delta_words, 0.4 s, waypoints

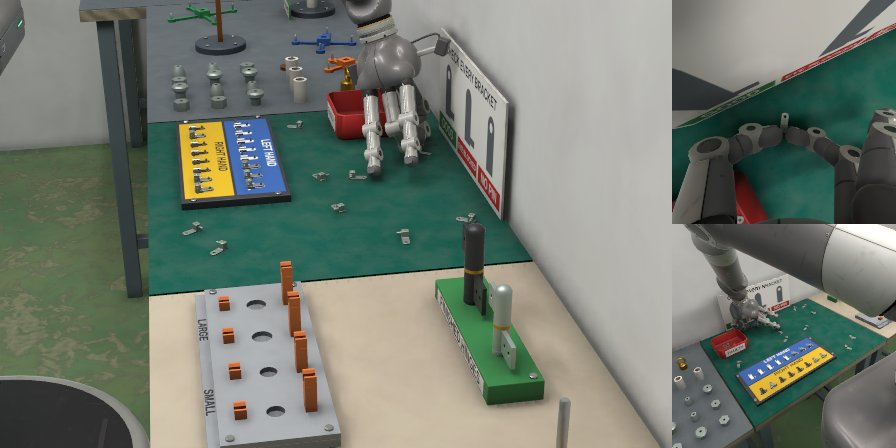R 114 654 1631, 31 93 -21, -35 -9 -93, 3, tips 0 -15 158, 30 118 162, 0 12 160, -30 119 162. Camera 1446, -1 43 90, 100 2 0

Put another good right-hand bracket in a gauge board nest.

R left 15 up 25 away 5 tipleft 1 close 3t500502499i500499500m500496498r500499501
